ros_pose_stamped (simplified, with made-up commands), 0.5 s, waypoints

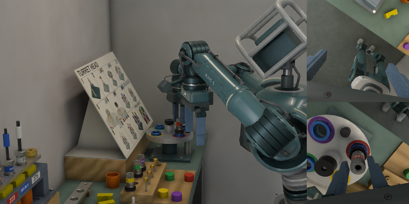R 408 -331 1149, 1 0 -100, -71 71 -1, 34. L 279 320 1293, -1 0 -100, 34 -94 0, 110. Base. Camera 152 1551 1670, 18 -96 -23, -98 -18 -1
right_pose: {position: {x: 0.4077, y: -0.3307, z: 1.1486}, orientation: {x: -0.382, y: 0.924, z: -0.001, w: 0.006}}
right_gripper: {position: 0.0341}
left_pose: {position: {x: 0.2793, y: 0.3197, z: 1.2935}, orientation: {x: -0.985, y: -0.172, z: 0.002, w: 0.002}}
left_gripper: {position: 0.1100}
base: {forward: 0.0000, left: 0.0000, turn_left: 0.000}

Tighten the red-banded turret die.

right_pose: {position: {x: 0.4076, y: -0.3306, z: 1.1480}, orientation: {x: -0.840, y: 0.542, z: 0.000, w: 0.002}}
left_pose: {position: {x: 0.2796, y: 0.3195, z: 1.2933}, orientation: {x: -0.985, y: -0.172, z: 0.002, w: 0.002}}
